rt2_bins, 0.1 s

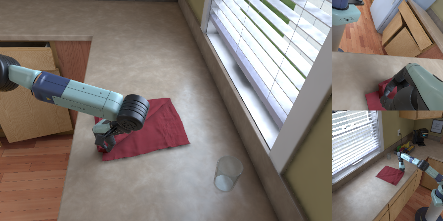R 289 481 946, 1 3 -100, -98 -19 -2, 0, tips 15 40 123, 17 54 124, 7 45 63, -10 43 56, -22 42 51. Camera 807 187 1614, -51 56 -65, 70 72 7

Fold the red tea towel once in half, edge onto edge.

0 128 128 128 128 128 128 255 127 121 130 127 134 130 128 128 130 128 127 130 128 128 129
